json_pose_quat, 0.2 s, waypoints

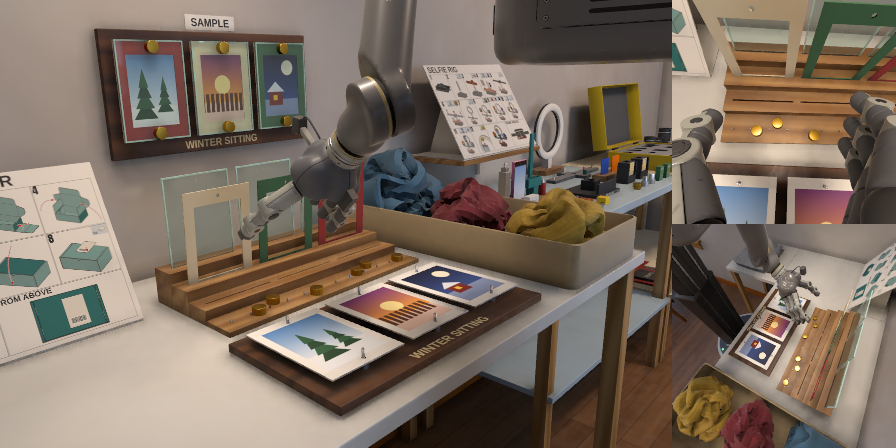R 558 -88 172, 71 -20 -68, -27 -96 0, 142, tips 0 -83 176, 30 81 178, 0 81 178, -30 82 179. Camera 16 666 401, 50 -83 -25, -86 -51 -3
{"arm": {"position": [0.558, -0.088, 0.172], "rotation": [0.056, 0.907, -0.123, 0.399], "gripper": 0.142, "thumb": [0.000, -0.083, 0.176], "index": [0.030, 0.081, 0.178], "middle": [0.000, 0.081, 0.178], "ring": [-0.030, 0.082, 0.179]}}

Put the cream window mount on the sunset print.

{"arm": {"position": [0.596, -0.077, 0.180], "rotation": [0.069, 0.858, -0.116, 0.495], "gripper": 0.143, "thumb": [0.000, -0.083, 0.175], "index": [0.030, 0.081, 0.177], "middle": [0.000, 0.081, 0.177], "ring": [-0.030, 0.082, 0.178]}}
